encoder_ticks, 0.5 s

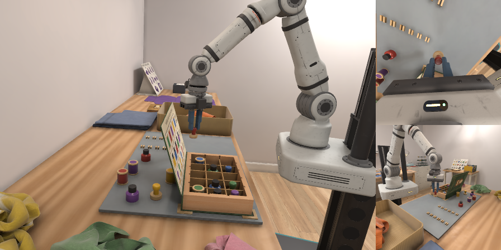R joints -24 22 112 0 45 71, 496 195 120, 1 0 -100, -72 -69 0, 18. Torso joints 452. Camera 286 1101 402, 24 -93 -29, -96 -27 7
1773,2303,3327,2043,2558,2855,18,452

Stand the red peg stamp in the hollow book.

1608,2246,3421,2047,2524,3016,0,452
